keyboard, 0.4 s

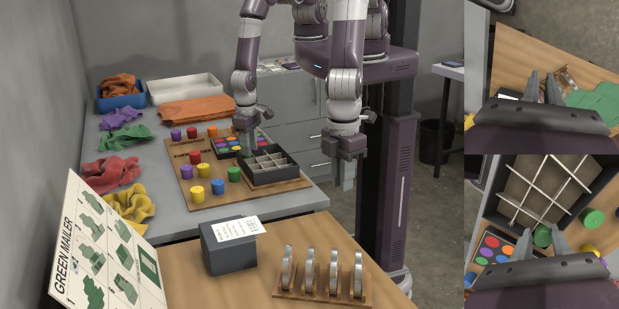R 10 563 1311, 1 100 1, -50 1 -86, 39. L 208 476 879, 1 100 -1, 45 -1 -89, 16. Base. Camera 634, -3 40 91, 100 8 0

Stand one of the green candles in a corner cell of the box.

R> d1 f14 x10
